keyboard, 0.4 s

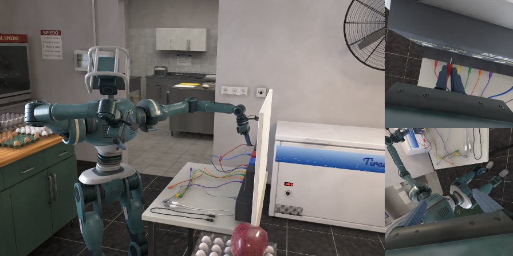R -255 360 1316, 18 62 76, -18 78 -60, 110. L 349 565 1913, 31 95 -9, -27 0 -96, 10. Base. Camera 771, 1 24 97, 100 -2 0

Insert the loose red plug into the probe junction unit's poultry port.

L> d3 s1 x10
